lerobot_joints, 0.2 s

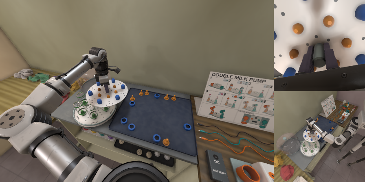R joints -66 98 79 93 -99 -100 46, 745 174 210, 0 0 -100, -96 -28 0, 21. Torso joints 688. Base. Camera 254 -2 627, 75 -2 -66, -3 -100 0
{"j1.pos": -65.8, "j2.pos": 98.0, "j3.pos": 79.4, "j4.pos": 92.5, "j5.pos": -98.7, "j6.pos": -100.2, "j7.pos": 45.7, "grip.pos": 19, "t1.pos": 688.4, "forward.pos": 0.0, "left.pos": 0.0, "turn_left.pos": 0.0}

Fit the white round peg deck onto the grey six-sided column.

{"j1.pos": -67.7, "j2.pos": 98.6, "j3.pos": 79.5, "j4.pos": 86.1, "j5.pos": -98.1, "j6.pos": -101.1, "j7.pos": 56.0, "grip.pos": 0, "t1.pos": 687.3, "forward.pos": 0.0, "left.pos": 0.0, "turn_left.pos": 0.0}
